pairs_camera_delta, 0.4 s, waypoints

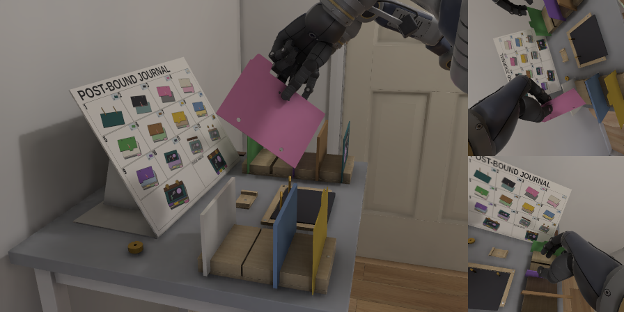R 138 -136 998, -14 99 8, -85 -16 50, 26, tips 15 26 124, 23 68 125, 6 67 125, -10 40 66, -21 39 59. L 80 -97 698, -51 84 -20, 32 -3 -95, 0, tips 15 -39 124, 23 -50 126, 6 -51 124, -10 -42 56, -22 -42 51. Base. Camera 414, -3 -94 -34

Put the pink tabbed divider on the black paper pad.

R: position x=+0 y=+4 z=+2 rotation rx=-1.6 ry=+3.0 rz=+1.5 grip=+1 thumb thumb_x=+0 thumb_y=+0 thumb_z=+0 index index_x=+0 index_y=+0 index_z=+0 middle middle_x=+0 middle_y=+0 middle_z=+0 ring ring_x=+0 ring_y=+0 ring_z=+0 little little_x=-1 little_y=+1 little_z=-1 | L: position x=+34 y=-2 z=+30 rotation rx=-14.5 ry=+16.1 rz=+11.1 thumb thumb_x=+2 thumb_y=-14 thumb_z=-5 index index_x=-1 index_y=+7 index_z=-3 middle middle_x=+0 middle_y=+6 middle_z=-3 ring ring_x=+0 ring_y=+0 ring_z=+0 little little_x=+0 little_y=+0 little_z=+0 | base forward=+0 left=+0 turn_left=+0.0
